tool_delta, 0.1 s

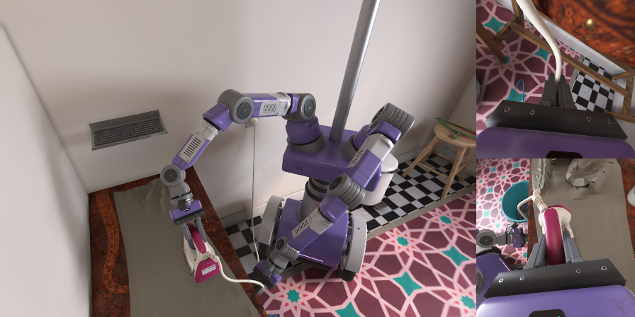R -132 741 508, 33 73 -59, -87 0 -49, 31. L 50 1050 490, -58 71 -39, -66 -14 74, 7. Camera 1526, 0 62 78, 100 0 0

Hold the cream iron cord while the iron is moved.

R514500483500500500469 L514503486500500500493
